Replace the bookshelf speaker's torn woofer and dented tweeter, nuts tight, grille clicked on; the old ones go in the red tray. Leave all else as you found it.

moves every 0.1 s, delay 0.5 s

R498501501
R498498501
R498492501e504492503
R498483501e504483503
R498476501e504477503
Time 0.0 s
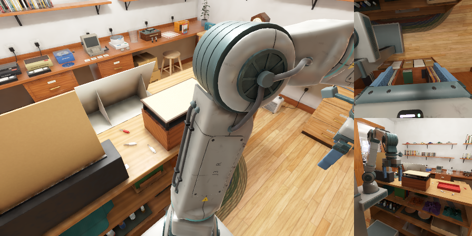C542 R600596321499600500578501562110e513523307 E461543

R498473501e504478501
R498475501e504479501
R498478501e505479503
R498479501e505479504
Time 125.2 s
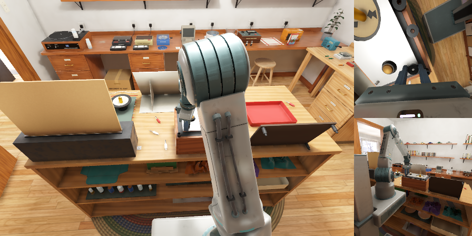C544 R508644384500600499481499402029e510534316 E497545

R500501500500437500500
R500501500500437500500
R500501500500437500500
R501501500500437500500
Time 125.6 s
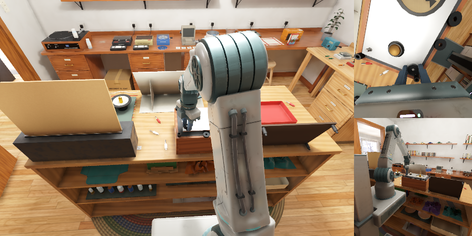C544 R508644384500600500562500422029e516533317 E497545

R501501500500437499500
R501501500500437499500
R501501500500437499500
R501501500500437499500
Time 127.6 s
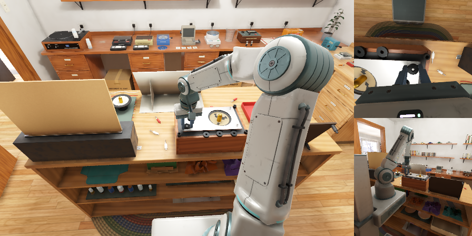C544 R508644384500600499403500474029e547537324 E497545

hold
hold
R501502501500513501500
R501502501500536501500
R501502501500555500500
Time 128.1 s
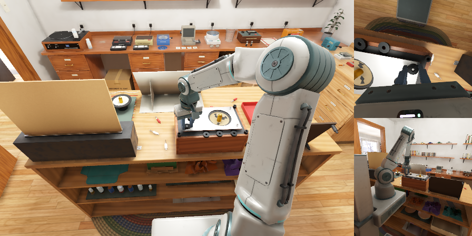C544 R509644384500600499405500468031e549538325 E497545

R501501501499562500500
R501501502499563500500
R501501502500563500500
R501501502500563500500
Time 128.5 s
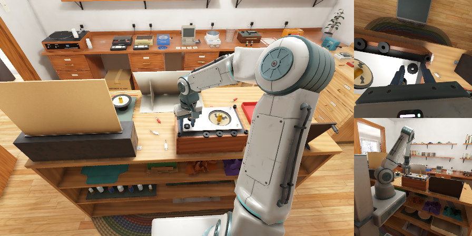C544 R508644384500600500404500473044e548538325 E497545

R501501501500563500500
R501502501500563500500
R501502501500563500500
R500502501500563501500
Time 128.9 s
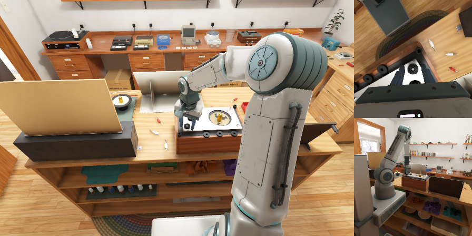C544 R509644384500600499413500550044e541535323 E497545

R501501501500563501500
R501501501499562500500
R501501501499562500500
R501502502500563500500
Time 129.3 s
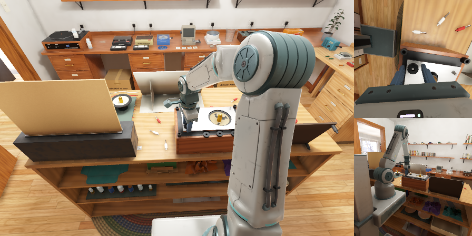C544 R508644384500600500483500598044e534533321 E497545

R501502502500563501500
R501501501500563501500
R501501501500563501500
R501502501500563500500
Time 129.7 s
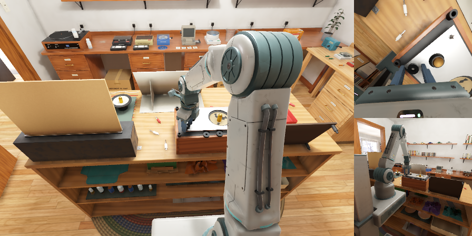C544 R508644384500600500564500577044e528533319 E497545

R501502501499563500500
R501502501499563500500
R501501502500563501500
R501501501500562500500
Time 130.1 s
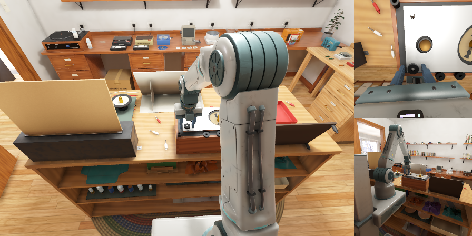C544 R508644384500600500600500501044e523532318 E497545

R501502501500562500500
R500502501500563500500
R501502501500563500500
R501501501500563500500
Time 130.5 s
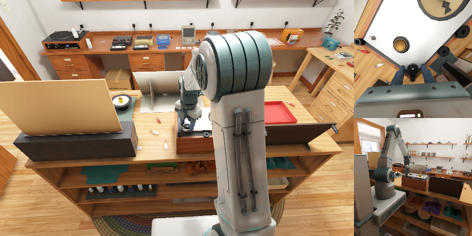C544 R508644384500600499565499424044e517533317 E497545

R501502502500563500500
R501502502500563501500
R501502501500563500500
R501501501500550500500
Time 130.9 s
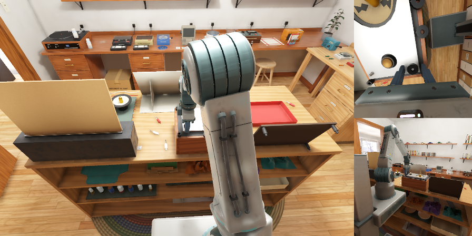C544 R508644384500600499485499401044e511533316 E497545

R501501501500527500500
hold
hold
hold
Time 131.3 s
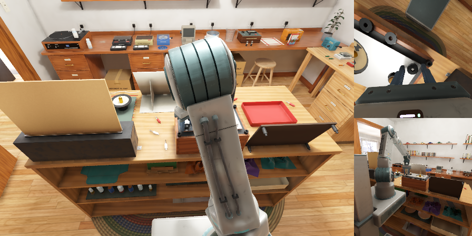C544 R508644384500600499415500448044e505535316 E497545

R500502502500499500460
R500502502500499500460
R501501502500500500471
hold
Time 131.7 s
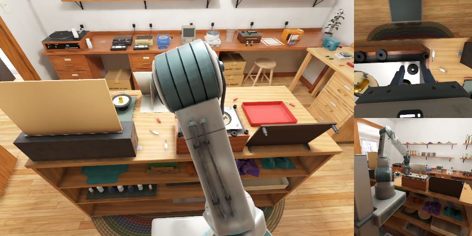C544 R508644384500600499400500491044e501536315 E497545

R501501502500496500500
R501501502500476500500
R501501502500453500500
R501501502500440500500
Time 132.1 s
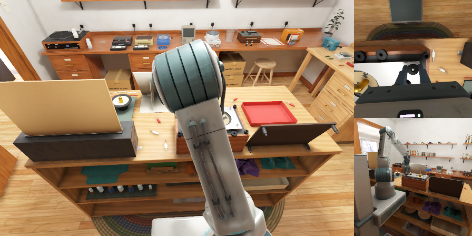C544 R508644384500600499400500490029e501536315 E497545

R500501502500437500500
R500501502500437500500
R500501502500437500500
R500501502500437500500
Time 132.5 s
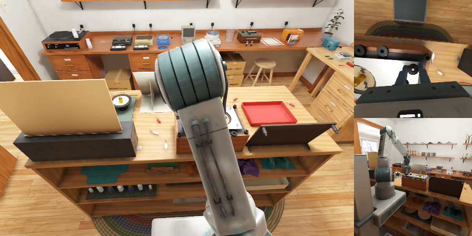C544 R508644384500600499404500471028e502536315 E497545

R500501502500437500500
R499501502500437500500
R499501501500437500500
R499501501500437500500
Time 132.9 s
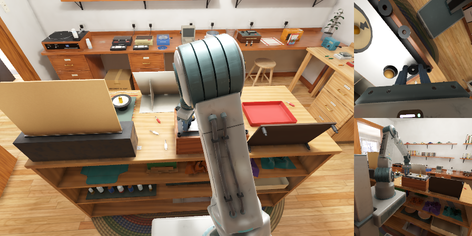C544 R508644384500600499460499408028e508534316 E497545

R499501501500437500500
R499501501500438500500
R500501501500438500500
R500501501500437500500
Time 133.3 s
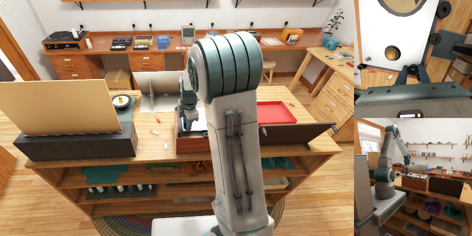C544 R508644385500600499544499410028e514533317 E497545

R500501501500437500500
R500501501500437500500
R500501501500437499500
R500501501500437499500
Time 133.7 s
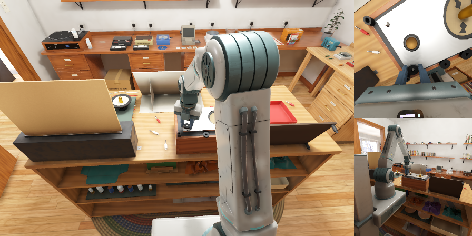C544 R508644385500600500597500475028e520533318 E497545

R500501502500437499500
R500501502500437500500
R500501502500437500500
R500501503500437500500
